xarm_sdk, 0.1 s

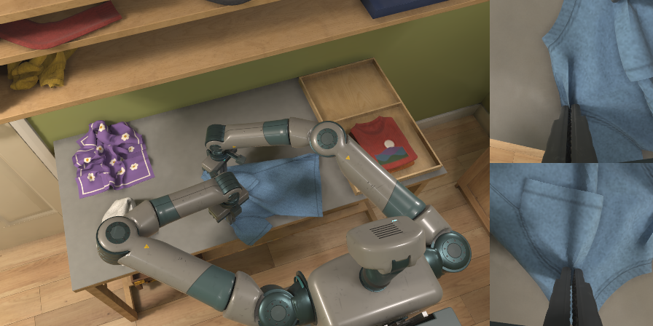R 604 239 816, 0 0 -100, -56 83 0, 4. L 437 256 814, 1 -1 -100, 39 -92 1, 2. Base. Camera -106 368 2191, 47 -14 -87, -30 -95 -1
right.set_servo_cartesian([604.1, 239.2, 816.4, -180.0, 0.0, -146.1])
right.set_gripper_position(28)
left.set_servo_cartesian([437.0, 255.9, 814.4, 179.4, -0.1, 23.2])
left.set_gripper_position(15)
base.move(0.0, 0.0, 0.0)

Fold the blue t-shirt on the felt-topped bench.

right.set_servo_cartesian([604.8, 237.2, 818.2, -180.0, -0.1, -145.6])
right.set_gripper_position(12)
left.set_servo_cartesian([436.0, 256.3, 815.3, 179.9, -0.2, 22.7])
left.set_gripper_position(7)
base.move(0.0, -0.2, 0.0)
